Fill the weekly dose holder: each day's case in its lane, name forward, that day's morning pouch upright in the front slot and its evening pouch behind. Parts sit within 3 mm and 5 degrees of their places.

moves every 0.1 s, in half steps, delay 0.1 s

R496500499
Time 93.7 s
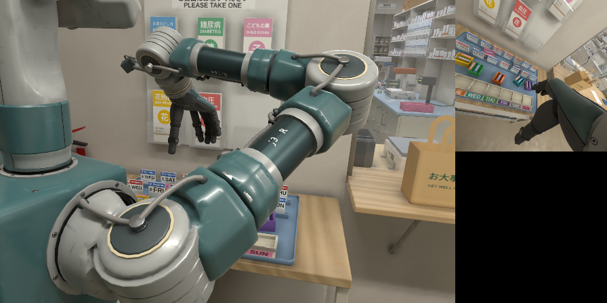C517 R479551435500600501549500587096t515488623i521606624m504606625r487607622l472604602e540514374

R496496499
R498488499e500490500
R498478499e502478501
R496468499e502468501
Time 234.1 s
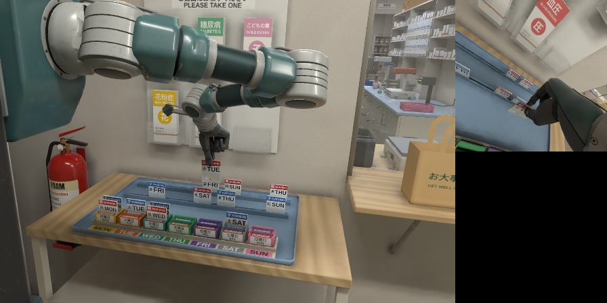C517 R486581497506600501531497595000t515539624i516554625m506545563r490542556l478541551e535514417

R369502456498498493500e447536585
R369506456498500493500e435546589
R370510454496500492500e414554592
R378516456e408554581
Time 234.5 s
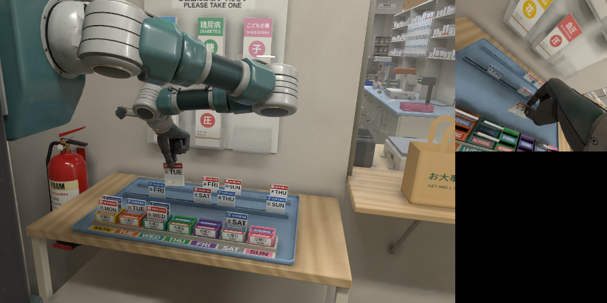C517 R455582487512599500531496595000t515539624i517554626m506545563r490542556l478542551e518526441

R389520461498500495500e405552567
R413526470498500495500e416544548
R440536478500500496500
R469546486
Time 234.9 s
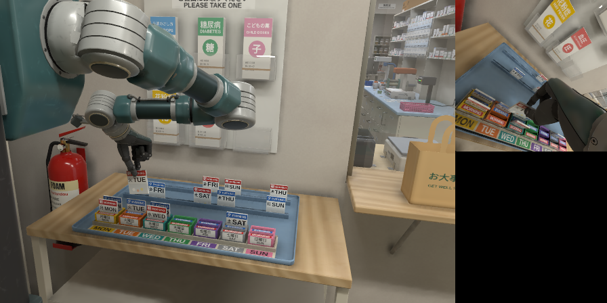C517 R436586480515599498530497595000t515539624i517554626m506545563r490542556l478542551e503534451

R489556494
R498548499
R498524499
hold
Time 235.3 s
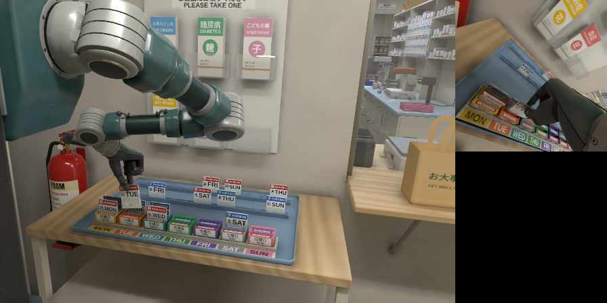C517 R432597479516599498531497595000t515539624i517554626m506545563r490542556l478542551e499540450

hold
hold
R497508497507496498500
R496518494512494496500e496504500
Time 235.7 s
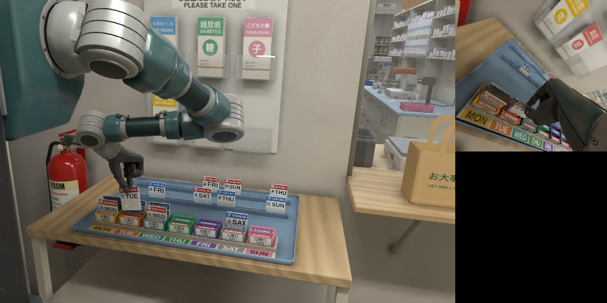C517 R432597479516599499530496595000t515539624i517554626m506545563r490542556l478542551e499540450

R496520494510496497500
R496514499
R492508499
R489504500
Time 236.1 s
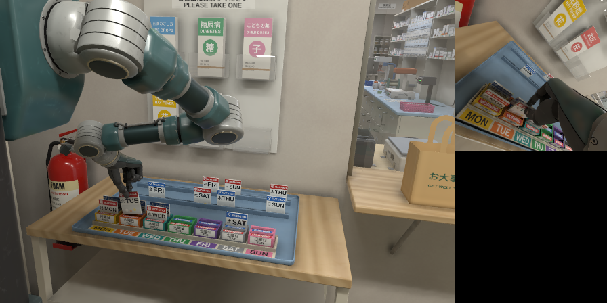C517 R431601479518598505528490596000t515539624i517554626m506545563r490542556l478542551e497542450

R496504499502498507500
R506508496503498514500
R515518495504500518500
R515524495504500518500t503510497r500501499
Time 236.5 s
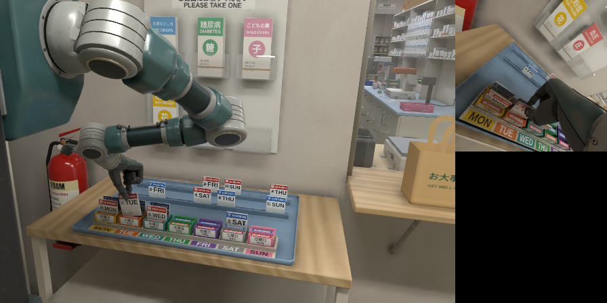C517 R431603479511599506528491596000t515539624i516554626m506545563r490542556l478542551e500542448

R512528496503500516500
R508528496502500511500e522498482
R503518499e511498493
R500504500
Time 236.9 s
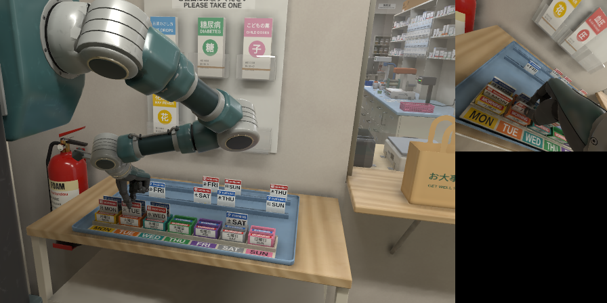C517 R434609478501600508529492595000t516539624i517554625m506545563r490543556l478542551e506542442

hold
hold
R499500497t501506498i501494498
R498502499t499500500i500499500
Rt500499500i500501500
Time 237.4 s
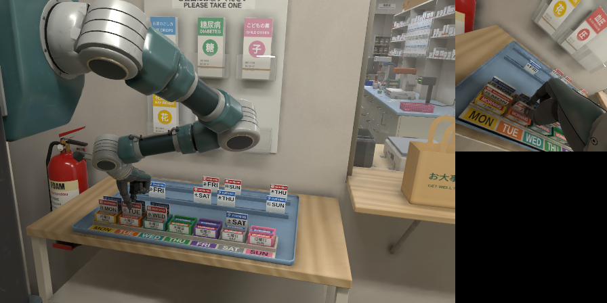C517 R434609478501600508529492595000t516538624i517554626m506545563r490543556l478542551e507542442

R496498499t500498500i500501500
R497494497t501498500i500502500
R498488499t501497500i500503500
R499464502t500497500i499504500
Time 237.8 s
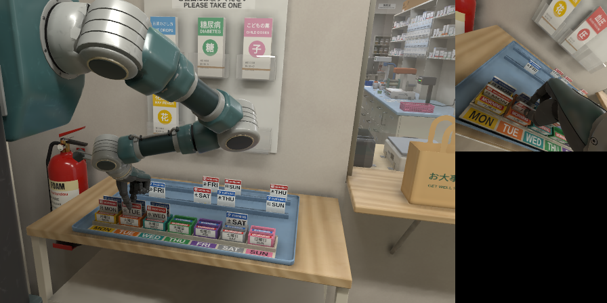C517 R434608478501600508529492595000t516536624i516556626m506545563r490543556l478542551e507542442

R498442510t499499500i499503500m500498503r500499504l501498504
R501448530t499497500i499505500m500498505l500499503e509466516
R506468558498500499500m500499507r500498506l501498505e506464519
R512488588496502500500r500499503l500500503e501468520
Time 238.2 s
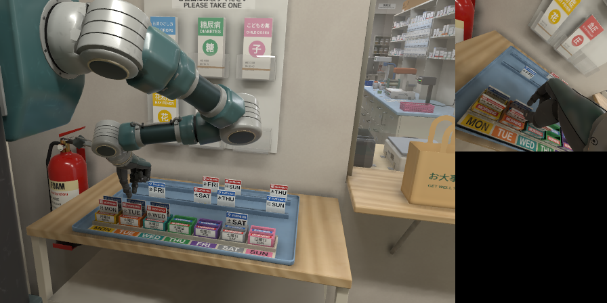C517 R434599481501600508529492595003t515533624i516560626m507543566r490542559l478540554e508538444

R516500611496502500500l500500503e496474522
R518510624496502500500m500500502r500500502l500500502e486478525
R518514624497502501500m500500502e479484526
R517518615497502503500m500500502r500500502l501500501e473490526
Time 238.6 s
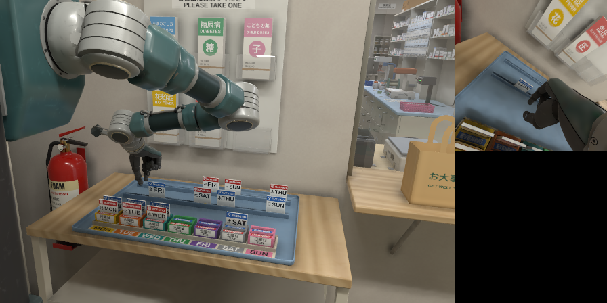C517 R438599507500600504530496595006t515531624i515563626m507543571r490541563l478540558e505531451

R515524597m500500502r500500502l501500501e469498525
R510526570r500500502
R505524543500500500500r500500502
R502514518l500499501
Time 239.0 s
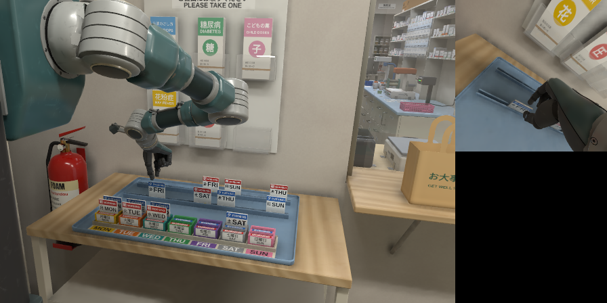C517 R441604526499600502531498595006t515531624i515563626m507543574r490540565l479540559e499532455

hold
hold
hold
hold
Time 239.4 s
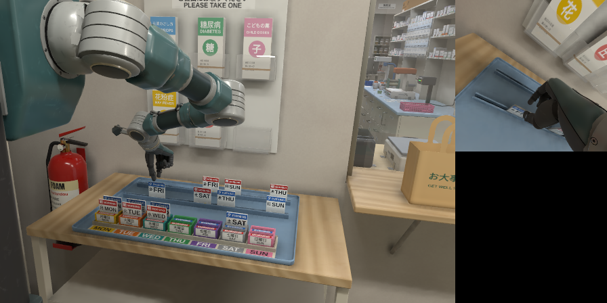C517 R442606527499600502531498595006t515531624i515563626m507543574r490540566l478539560e499532455

R499502497
R497502497
hold
hold
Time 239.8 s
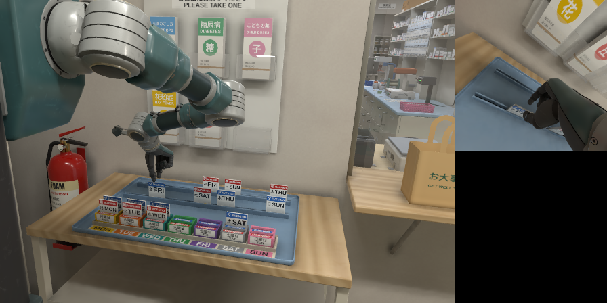C517 R442606527499600502531498595006t515531624i515563626m507543574r490540566l478539560e499532455

hold
R498512499
R498524499t500501500i500498500
R499528497t501505499i501494499r500500499l501500499
R499522497t500502500i500497500r500499500l501500500
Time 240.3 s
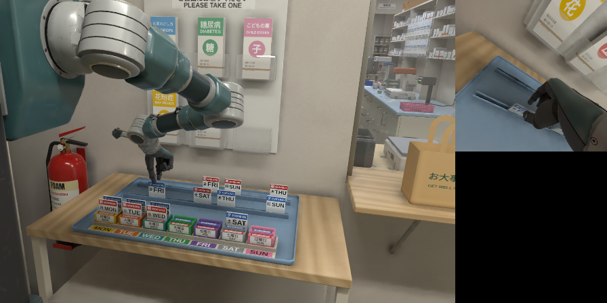C517 R442609527499600502531498595005t515532624i515562626m507543574r490540566l478539560e498535455

R499512497t500504500i501495500
Ri500496500
Rt500504500i501494500
Rt500504500i501495500r500501500
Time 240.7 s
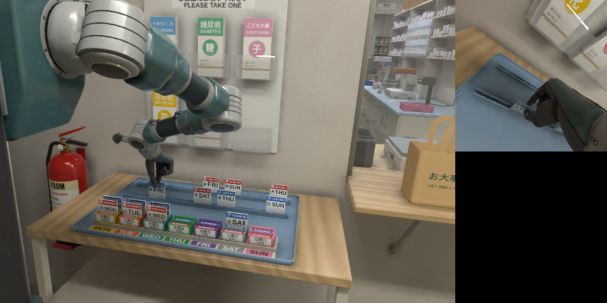C517 R442612527499600502531498595000t515536624i516556626m507543574r490540566l479539560e497535454

Rt500504500
R498500499t500503499i500495498
Rt501507497i501491496m500501498r500500498l500501498
R498496499t501511496i502488495m500500497r500500497l500500497
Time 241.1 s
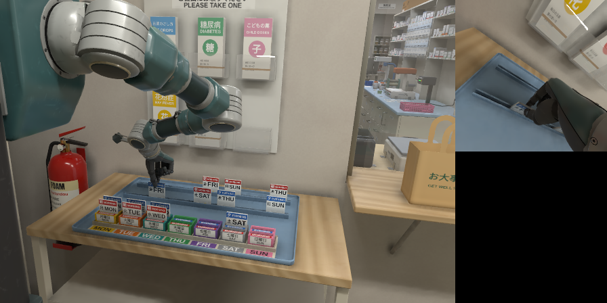C517 R442612527499600502531498595000t515537625i516553626m507543574r490540566l479539560e497535454

R497478497i502490496m500500497r500500497l501500497
R500460496t501512496i502490496m500500497r500500497l501500497e511476506
R507456488m500500497r500500497
R520460475499500497500t501511496i501489496m500500497r500500497l500500498
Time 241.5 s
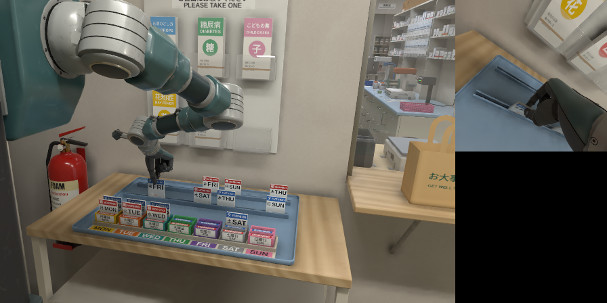C517 R442608527499600502531498595000t515538624i517553625m507543570r490540563l479539556e499533455

R538468450498500495500m500500497r500500497l500500498
R556472429498500493500
R571478413499500491500m500500497r500501497l500501498e574476444
R579480403497500490500e578472433
